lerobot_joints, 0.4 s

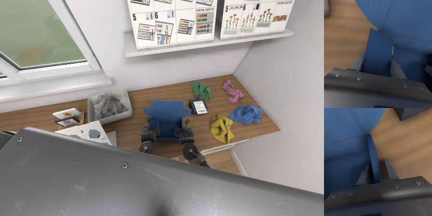R joints 2 7 -50 92 32 -56 10, 441 -67 24, 57 9 -82, 17 -99 0, 40. L joints -13 -3 -31 102 46 -48 -10, 405 140 43, 60 7 -79, 15 -99 3, 63. Torso joints 926. Base. Head 12 58. Camera 112 12 808, 52 11 -85, 21 -98 0
{"right_j1.pos": 1.5, "right_j2.pos": 6.9, "right_j3.pos": -49.7, "right_j4.pos": 91.8, "right_j5.pos": 31.7, "right_j6.pos": -56.2, "right_j7.pos": 10.2, "right_grip.pos": 36, "left_j1.pos": -13.3, "left_j2.pos": -2.7, "left_j3.pos": -31.4, "left_j4.pos": 101.9, "left_j5.pos": 46.4, "left_j6.pos": -48.0, "left_j7.pos": -9.8, "left_grip.pos": 57, "t1.pos": 925.8, "forward.pos": 0.0, "left.pos": 0.0, "turn_left.pos": 0.0, "pan.pos": 12.0, "tilt.pos": 58.0}

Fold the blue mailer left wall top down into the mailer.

{"right_j1.pos": 3.8, "right_j2.pos": 6.2, "right_j3.pos": -55.5, "right_j4.pos": 86.7, "right_j5.pos": 42.6, "right_j6.pos": -53.6, "right_j7.pos": 3.7, "right_grip.pos": 36, "left_j1.pos": -12.4, "left_j2.pos": -2.2, "left_j3.pos": -29.8, "left_j4.pos": 96.1, "left_j5.pos": 42.9, "left_j6.pos": -45.5, "left_j7.pos": -5.8, "left_grip.pos": 49, "t1.pos": 923.8, "forward.pos": 0.0, "left.pos": 0.0, "turn_left.pos": 0.0, "pan.pos": 12.1, "tilt.pos": 57.8}
